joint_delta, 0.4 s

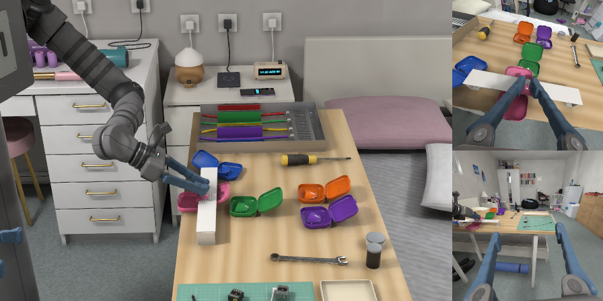R joints -31 25 34 120 120 -49 116, 439 -402 947, 90 42 -7, 43 -89 17, 124. L joints 43 14 -69 96 28 -121 -54, 622 86 851, 76 35 -54, 42 -91 0, 10. Camera 1228 -1167 1695, -35 81 -47, 92 38 -3

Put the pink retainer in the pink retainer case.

L493499495499493502505500
